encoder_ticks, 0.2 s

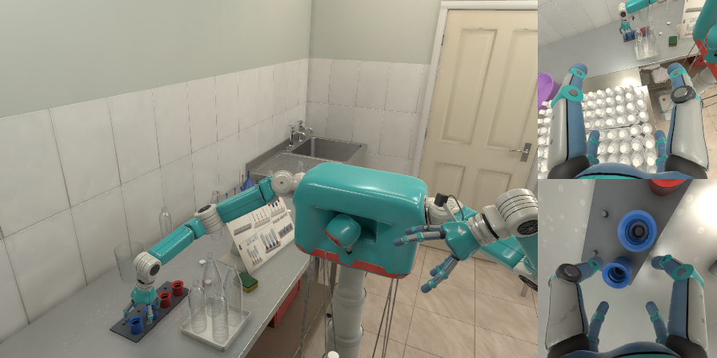R joints 33 56 -27 57 54 -76 -73, 486 -613 85, 9 -19 -98, 36 92 -14, 86, tips 0 -50 123, 50 0 123, 0 49 123, -50 0 123. L joints 74 62 -21 88 -60 96 -92, 457 227 577, 7 -74 -67, -86 -39 34, 126, tips 0 73 123, 73 0 123, 0 -73 123, -73 0 123. Torso joints 608. Base. Camera 1209 245 1041, -82 -42 -39, -46 89 1
2418,2691,1744,2694,2657,1179,1215,86,0,-50,123,50,0,123,0,49,123,-50,0,123,2885,2756,1810,3044,1369,3137,997,126,0,73,123,73,0,123,0,-73,123,-73,0,123,608,0,0,2048

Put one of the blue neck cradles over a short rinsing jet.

2419,2690,1744,2690,2657,1181,1214,86,0,-49,123,50,0,123,0,50,123,-50,0,123,2885,2756,1810,3043,1369,3137,997,126,0,73,123,73,0,123,0,-73,123,-73,0,123,608,0,0,2048
